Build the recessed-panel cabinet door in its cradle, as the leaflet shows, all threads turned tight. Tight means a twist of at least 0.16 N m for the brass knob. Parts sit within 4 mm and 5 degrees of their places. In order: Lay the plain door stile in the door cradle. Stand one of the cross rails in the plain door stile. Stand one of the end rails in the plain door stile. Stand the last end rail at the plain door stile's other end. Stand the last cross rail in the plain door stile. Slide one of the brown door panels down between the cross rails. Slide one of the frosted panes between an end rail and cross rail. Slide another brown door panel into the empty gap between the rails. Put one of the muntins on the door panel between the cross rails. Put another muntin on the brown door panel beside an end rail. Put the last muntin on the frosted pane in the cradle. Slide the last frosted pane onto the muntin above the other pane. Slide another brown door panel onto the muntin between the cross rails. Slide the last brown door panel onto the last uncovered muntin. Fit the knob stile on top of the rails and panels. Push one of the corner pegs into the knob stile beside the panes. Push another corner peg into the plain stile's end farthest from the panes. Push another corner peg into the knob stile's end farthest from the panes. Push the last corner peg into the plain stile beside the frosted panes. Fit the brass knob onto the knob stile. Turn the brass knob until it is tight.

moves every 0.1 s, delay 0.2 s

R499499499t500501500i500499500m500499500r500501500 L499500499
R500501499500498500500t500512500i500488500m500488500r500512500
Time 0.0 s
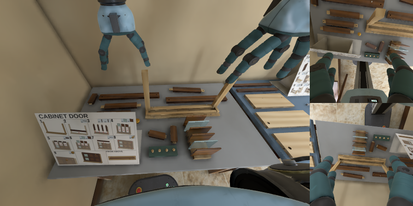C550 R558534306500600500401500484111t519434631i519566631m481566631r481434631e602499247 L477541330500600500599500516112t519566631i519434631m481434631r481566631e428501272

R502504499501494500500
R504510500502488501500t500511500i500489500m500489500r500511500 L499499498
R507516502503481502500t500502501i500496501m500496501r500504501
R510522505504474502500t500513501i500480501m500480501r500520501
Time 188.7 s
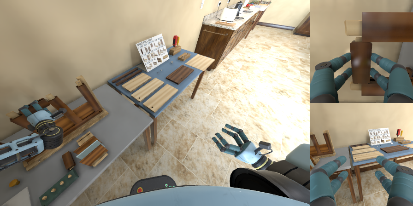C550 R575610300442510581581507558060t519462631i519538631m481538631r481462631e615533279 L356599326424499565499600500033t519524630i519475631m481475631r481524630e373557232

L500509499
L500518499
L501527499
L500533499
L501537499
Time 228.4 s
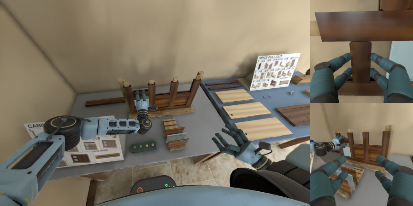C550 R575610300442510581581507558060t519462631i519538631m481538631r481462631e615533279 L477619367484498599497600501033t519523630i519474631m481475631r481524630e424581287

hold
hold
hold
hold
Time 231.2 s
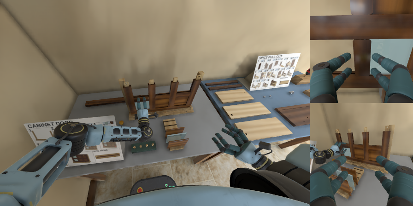C550 R575610300442509581581507558060t519462631i519538631m481538631r481462631e615533279 L478629361484499599497600501042t518529631i519471631m481471631r481529631e427587284

hold
Lt501500500
L499499498t501496500i500504500m500504500r500496500
L500499493500500499500t500493499i500510498m500511498r500490498
L500499487499500499500t500497500i500503500m500504500r500497500
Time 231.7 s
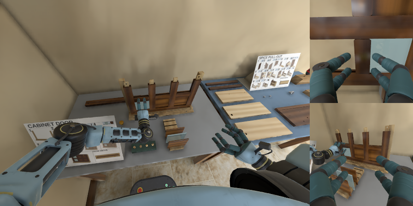C550 R575610300442510581581507558060t519462631i519538631m481538631r481462631e615533279 L478629359484499599497600501043t518530631i519471631m481470631r481529631e426587284

L500499479495499498500t500491498i500513497m500513497r500487497
L499500473490498496500t500501501i500498501m500498501r500502501e489498498
L498500468484496493500e484496497
L496500465479495491500e481495496
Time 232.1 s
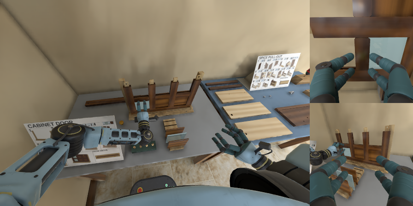C550 R575610300442509581581507558060t519462631i519538631m481538631r481462631e615533279 L478629355484502599499600498026t519522630i519480629m481480630r481520629e425588283

L494500464474495490500e478495495
L492499465470494489500e476494494
L490498466468494488500m500499500e476494493
L489498465467494488500e476494492
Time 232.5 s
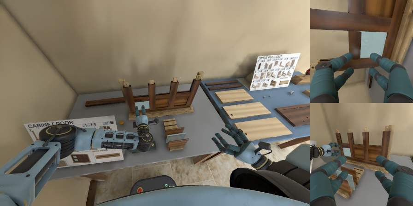C550 R575610300442509581581507558060t519462631i519538631m481538631r481462631e615533279 L477630343480529594510596473034t519525631i519475631m481475631r481525631e418586282

L488497464467494488500e477494491
L488497463467495488500e478495490
L488496462467495488500e479494490
L488496461467495489500
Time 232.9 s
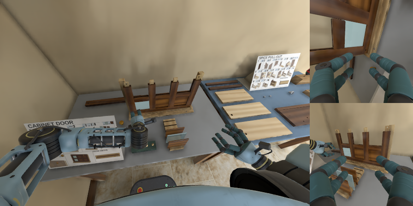C550 R575610300442509581581507558060t519462631i519538631m481538631r481462631e615533279 L473630331481564574525576441034t519525631i519475631m481475631r481525631e410584279

L489495464470495490500
L490496468474495491500
L492497476480496493500
L494498483486497495500
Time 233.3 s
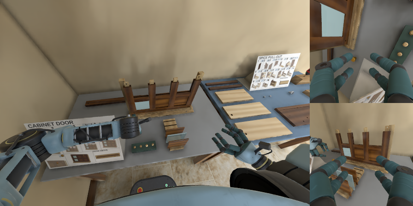C550 R575610300442509581581507558060t519462631i519538631m481538631r481462631e615533279 L470630318488588546537547420034t519525631i519475631m481475631r481525631e403583275

L496498490
L498499495496499499500
hold
hold
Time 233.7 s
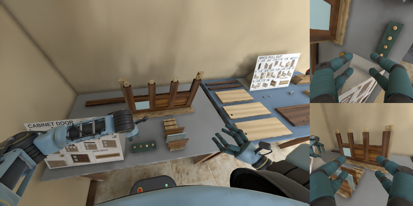C550 R575610300442509581581507558060t519462631i519538631m481538631r481462631e615533279 L468629313492595531542532415034t519525631i519475631m481475631r481525631e400582273

hold
B500499499
B501493491
B502483475
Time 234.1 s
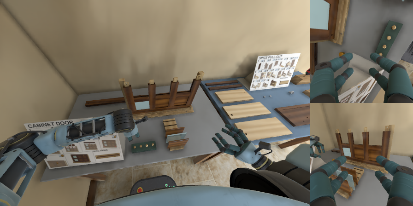C550 R575610300442510581581507558060t519462631i519538631m481538631r481462631e615533279 L468629313492595530542531415034t519525631i519475631m481475631r481525631e400583273

L502499499 B503470458
B504460444
B505454436
B504452433
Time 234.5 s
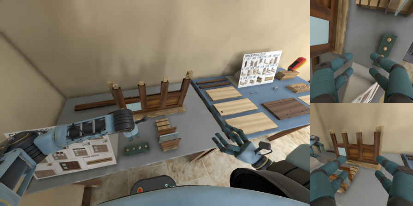C550 R576610300442510581581506558060t519462631i519538631m481538631r481462631e614533281 L470629313492595530542530415034t519525631i519475631m481475631r481525631e400583271

B504454436
B503460445
B503470457
B502481473
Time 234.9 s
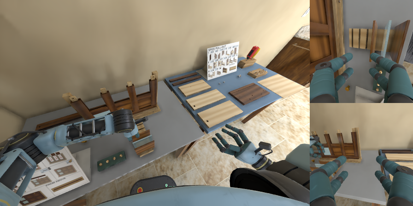C550 R575610299442509581581507558060t519462631i519538631m481538631r481462631e610533280 L468629312491595530542531415034t519525631i519475631m481475631r481525631e396582269

hold
hold
hold
hold
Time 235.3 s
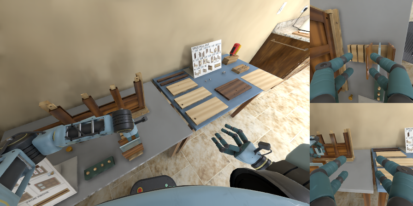C550 R574610300442509581581507558060t519462631i519538631m481538631r481462631e613533279 L467629312491595530542531415034t519525631i519475631m481475631r481525631e398582272

hold
hold
hold
hold
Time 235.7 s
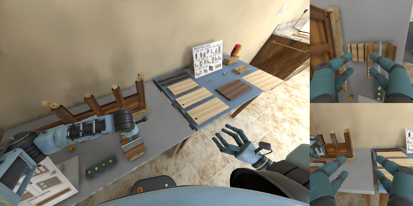C550 R575610300442509581581507558060t519462631i519538631m481538631r481462631e615533279 L469629313492595530542531415034t519525631i519475631m481475631r481525631e400582273

hold
hold
hold
L500499496497500499500
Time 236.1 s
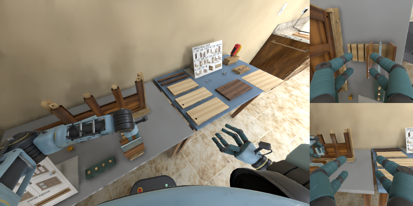C550 R575610300442510581581507558060t519462631i519538631m481538631r481462631e615533279 L468629313492595530542531415034t519525631i519475631m481475631r481525631e400582273

L500498492494499498500
L498497487490498497500
L496497482486498496500
L495501479483497495500
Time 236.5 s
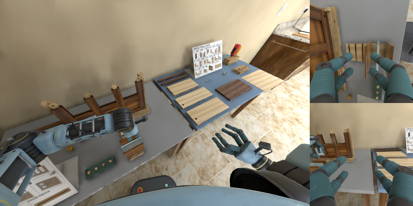C550 R575610300442509581581507558060t519462631i519538631m481538631r481462631e615533279 L469629311493596526543527414034t519525631i519475631m481475631r481525631e400583273

L495505478482497495500
L495509481485497495500
L496511486489498497500
L497512492494499498500
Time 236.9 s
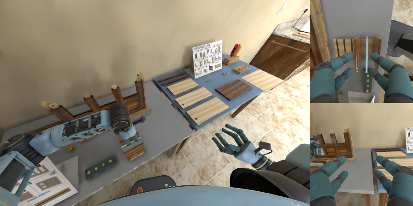C550 R575610300442509581581507558060t519462631i519538631m481538631r481462631e615533279 L467629304498600507547507412034t519525631i519475631m481475631r481525631e399583271

L498511496
L499507498
hold
hold
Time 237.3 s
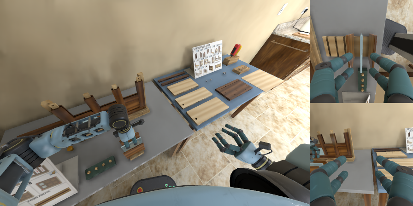C550 R575610300442510581581507558060t519462631i519538631m481538631r481462631e615533279 L467633301500600500548500412034t519525631i519475631m481475631r481525631e398585269

hold
L499502499t500494500i500505500m500505500r500496500
L499506499
L499512499t500494500m500505500r500496500
L499516499t500494500i500505500m500505500r500496500
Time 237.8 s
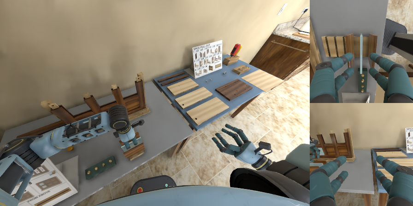C550 R575610300442510581581507558060t519462631i519538631m481538631r481462631e615533279 L467634301500600500548500412030t519523631i519477631m481476631r481524631e398585269

L499519498t500494500i500504500m500505500r500496500
L499521498t500494500i500504500m500505500r500496500
L499519499t500494499i500504500m500505500r500496500
L499515499t500494499i500504500m500505500r500496500
